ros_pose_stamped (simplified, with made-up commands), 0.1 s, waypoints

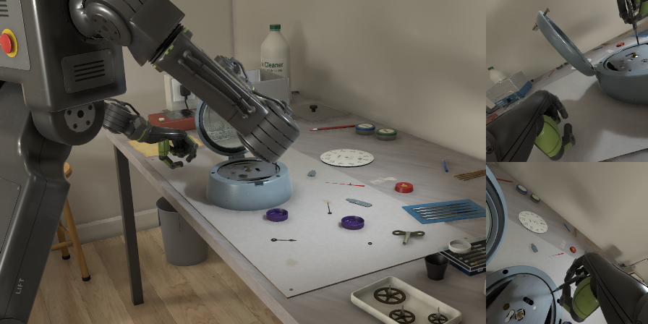R 460 -212 121, 5 -11 -99, 80 -59 11, 0, tips 17 36 106, 20 53 108, 7 45 63, -10 43 56, -22 42 51. L 450 79 26, 22 -29 -93, -91 29 -31, 3, tips 17 -34 107, 18 -60 107, 6 -43 74, -10 -40 66, -21 -39 59. Base. Camera -620 -997 554, 73 60 -33, 62 -78 -4
right_pose: {position: {x: 0.4599, y: -0.2116, z: 0.1210}, orientation: {x: 0.891, y: 0.449, z: -0.001, w: 0.062}}
right_gripper: {position: 0.0000}
right_thumb: {thumb_x: 0.0172, thumb_y: 0.0361, thumb_z: 0.1058}
right_index: {index_x: 0.0198, index_y: 0.0534, index_z: 0.1082}
right_middle: {middle_x: 0.0065, middle_y: 0.0450, middle_z: 0.0630}
right_ring: {ring_x: -0.0098, ring_y: 0.0431, ring_z: 0.0555}
right_little: {little_x: -0.0218, little_y: 0.0420, little_z: 0.0509}
left_pose: {position: {x: 0.4499, y: 0.0786, z: 0.0257}, orientation: {x: -0.566, y: 0.803, z: -0.187, w: 0.007}}
left_gripper: {position: 0.0026}
left_thumb: {thumb_x: 0.0174, thumb_y: -0.0339, thumb_z: 0.1066}
left_index: {index_x: 0.0183, index_y: -0.0596, index_z: 0.1074}
left_middle: {middle_x: 0.0061, middle_y: -0.0434, middle_z: 0.0742}
left_ring: {ring_x: -0.0100, ring_y: -0.0402, ring_z: 0.0662}
left_little: {little_x: -0.0214, little_y: -0.0393, little_z: 0.0594}
base: {forward: 0.0000, left: 0.0000, turn_left: 0.000}

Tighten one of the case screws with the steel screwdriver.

right_pose: {position: {x: 0.4596, y: -0.2124, z: 0.1219}, orientation: {x: 0.888, y: 0.455, z: -0.003, w: 0.061}}
right_thumb: {thumb_x: 0.0203, thumb_y: 0.0435, thumb_z: 0.1023}
right_index: {index_x: 0.0209, index_y: 0.0448, index_z: 0.1027}
right_middle: {middle_x: 0.0064, middle_y: 0.0454, middle_z: 0.0621}
right_ring: {ring_x: -0.0103, ring_y: 0.0429, ring_z: 0.0556}
right_little: {little_x: -0.0214, little_y: 0.0411, little_z: 0.0515}
left_pose: {position: {x: 0.4495, y: 0.0777, z: 0.0258}, orientation: {x: -0.571, y: 0.801, z: -0.183, w: 0.005}}
left_gripper: {position: 0.0029}
left_thumb: {thumb_x: 0.0173, thumb_y: -0.0337, thumb_z: 0.1067}
left_index: {index_x: 0.0182, index_y: -0.0598, index_z: 0.1075}
left_middle: {middle_x: 0.0058, middle_y: -0.0431, middle_z: 0.0744}
left_ring: {ring_x: -0.0101, ring_y: -0.0400, ring_z: 0.0653}
left_little: {little_x: -0.0211, little_y: -0.0393, little_z: 0.0595}
base: {forward: 0.0005, left: 0.0005, turn_left: 0.000}
